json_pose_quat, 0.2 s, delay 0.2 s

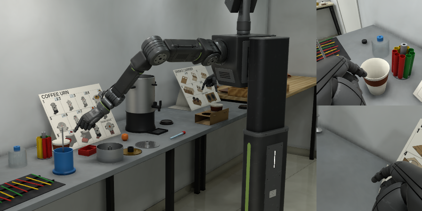R 621 -324 171, -10 30 -95, 95 31 0, 60, tips 12 -11 103, 13 89 103, 6 36 62, -8 33 55, -18 33 50. L 326 704 140, 53 5 -84, 15 -99 3, 61, tips 13 11 103, 13 -89 104, 5 -37 62, -8 -34 55, -18 -33 50. Base. Camera -1425 1597 641, 79 -58 -20, -60 -80 0
{"right": {"position": [0.621, -0.324, 0.171], "rotation": [0.129, -0.579, -0.800, -0.094], "gripper": 0.060, "thumb": [0.012, -0.011, 0.103], "index": [0.013, 0.089, 0.103], "middle": [0.006, 0.036, 0.062], "ring": [-0.008, 0.033, 0.055], "little": [-0.018, 0.033, 0.050]}, "left": {"position": [0.326, 0.704, 0.140], "rotation": [0.007, -0.958, -0.074, -0.278], "gripper": 0.061, "thumb": [0.013, 0.011, 0.103], "index": [0.013, -0.089, 0.104], "middle": [0.005, -0.037, 0.062], "ring": [-0.008, -0.034, 0.055], "little": [-0.018, -0.033, 0.050]}, "base": [0.000, 0.000, 0.000]}

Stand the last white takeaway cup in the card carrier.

{"right": {"position": [0.621, -0.324, 0.170], "rotation": [0.128, -0.579, -0.800, -0.094], "little": [-0.018, 0.033, 0.049]}, "left": {"position": [0.302, 0.769, 0.136], "rotation": [0.059, -0.938, -0.195, -0.282], "little": [-0.017, -0.033, 0.050]}}
